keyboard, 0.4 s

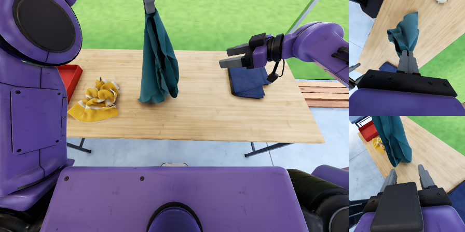R 187 324 386, -70 57 43, 52 0 85, 60. L -78 217 483, 0 100 0, -46 0 89, 4. Base. Head 0 64. Camera 734, 0 90 44, 100 0 0

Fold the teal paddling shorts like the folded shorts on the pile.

R> a13 f5 s3 e5 l1 x5 L> z2
